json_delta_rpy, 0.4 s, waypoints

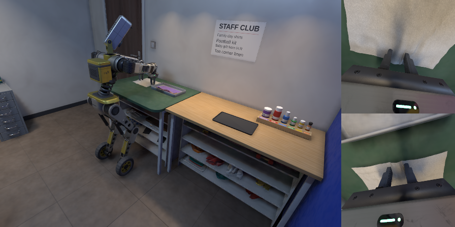R 570 -1 814, 0 0 -100, -100 4 0, 32. L 584 204 814, 0 1 -100, -100 4 0, 32. Base. Camera -846 -1287 1451, 72 51 -47, 61 -79 6

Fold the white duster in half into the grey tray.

{"right": {"position": {"x": 0.1, "y": -1.0, "z": -5.0}, "rotation": {"roll": 0.1, "pitch": 0.2, "yaw": 0.0}, "grip": 0.23}, "left": {"position": {"x": 0.3, "y": 1.0, "z": -4.0}, "rotation": {"roll": -0.1, "pitch": -0.1, "yaw": 0.1}, "grip": 0.23}, "base": {"forward": 0.1, "left": -0.1, "turn_left": 0.0}}
